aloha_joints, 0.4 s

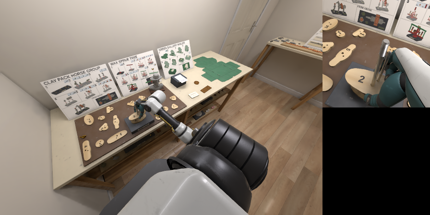R joints 2 24 115 35 -71 29, 469 -254 111, 7 45 -89, 99 -15 0, 33, tips 14 11 124, 16 72 126, 6 45 64, -10 43 57, -22 42 51. Torso joints 446. Base. Head -45 50. Camera 45 -59 694, 45 -45 -77, -71 -71 0
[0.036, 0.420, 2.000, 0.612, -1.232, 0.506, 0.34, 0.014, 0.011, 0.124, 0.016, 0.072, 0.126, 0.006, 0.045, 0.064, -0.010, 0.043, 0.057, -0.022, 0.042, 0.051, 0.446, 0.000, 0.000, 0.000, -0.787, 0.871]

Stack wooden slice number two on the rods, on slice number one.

[0.009, 0.370, 1.909, 0.588, -1.141, 0.429, 0.19, 0.014, 0.014, 0.124, 0.016, 0.069, 0.125, 0.006, 0.045, 0.063, -0.010, 0.043, 0.056, -0.021, 0.042, 0.051, 0.446, 0.000, 0.000, 0.000, -0.786, 0.872]
